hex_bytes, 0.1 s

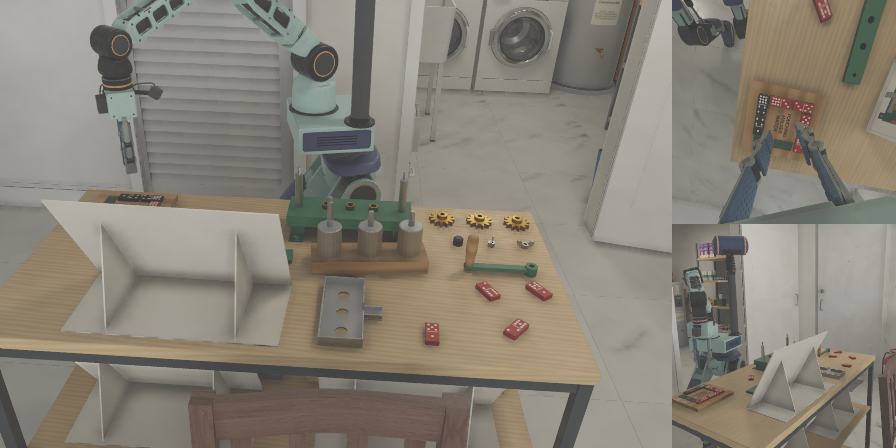R -478 636 1336, -1 100 0, 40 0 -92, 40. Base. Camera 794, 1 51 86, 100 -3 0

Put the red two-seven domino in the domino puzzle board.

800800800800800800B5A7138117D8
